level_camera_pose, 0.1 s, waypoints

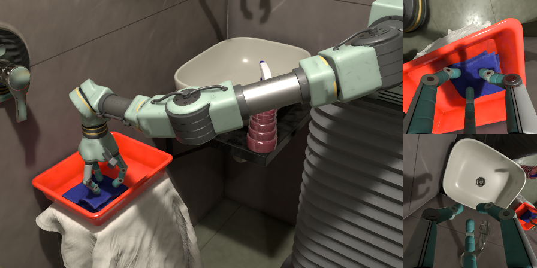R 156 315 1467, 0 100 0, -61 0 -79, 30, tips 0 -23 147, 20 12 147, -20 12 147. L -253 727 909, 0 100 0, -46 0 -89, 40, tips 0 28 147, 24 -14 147, -24 -14 147. Camera 1482, 0 54 84, 100 1 0
R539579617500600500439500421030t500500500i500500500m500500500 L437682477500600500454500411040t500500500i500500500m500500500

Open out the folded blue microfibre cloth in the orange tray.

Ri500500501m500500501 L438683477501600500478500402040
